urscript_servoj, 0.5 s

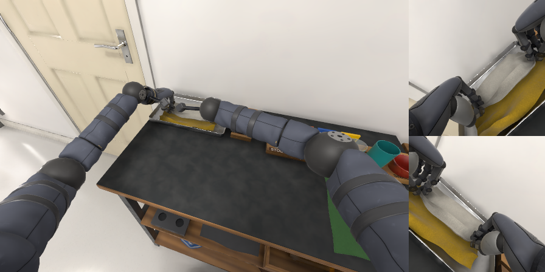R joints 76 2 -89 62 27 -64 76, 712 52 30, 26 -1 -97, 97 -1 26, 0, tips 15 39 125, 22 51 126, 4 52 126, -13 47 122, -28 49 110. L joints 53 29 -37 65 51 -50 -6, 751 233 32, 24 -9 -97, -90 34 -26, 0, tips 16 -32 123, 22 -46 124, 8 -46 125, -13 -47 122, -28 -49 110. Torso joints 609. Base. Head 7 46. Camera 130 10 522, 69 8 -72, 12 -99 0
servoj([1.3271, 0.0382, -1.5579, 1.0804, 0.4712, -1.1095, 1.3333]) # right
rq_move(255) # right
set_thumb([0.015, 0.039, 0.125]) # right
set_index([0.022, 0.051, 0.126]) # right
set_middle([0.004, 0.052, 0.126]) # right
set_ring([-0.013, 0.047, 0.122]) # right
set_little([-0.028, 0.049, 0.110]) # right
servoj([0.9293, 0.4981, -0.6465, 1.1321, 0.8880, -0.8662, -0.0985]) # left
rq_move(255) # left
set_thumb([0.016, -0.032, 0.123]) # left
set_index([0.022, -0.046, 0.124]) # left
set_middle([0.008, -0.046, 0.125]) # left
set_ring([-0.013, -0.047, 0.122]) # left
set_little([-0.028, -0.049, 0.110]) # left
set_torso([0.609])
set_base([0.000, 0.000, 0.0000])
set_head([0.1210, 0.7993])

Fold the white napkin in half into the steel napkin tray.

servoj([1.3375, 0.0023, -1.5219, 0.9731, 0.5735, -1.0888, 1.2330]) # right
set_thumb([0.018, 0.072, 0.111]) # right
set_index([0.019, 0.034, 0.118]) # right
set_middle([0.005, 0.042, 0.121]) # right
servoj([0.9301, 0.4973, -0.6465, 1.1314, 0.8883, -0.8666, -0.0987]) # left
set_thumb([0.019, -0.059, 0.112]) # left
set_index([0.018, -0.031, 0.117]) # left
set_middle([0.005, -0.039, 0.121]) # left
set_ring([-0.013, -0.048, 0.122]) # left
set_base([0.000, 0.000, 0.0002])
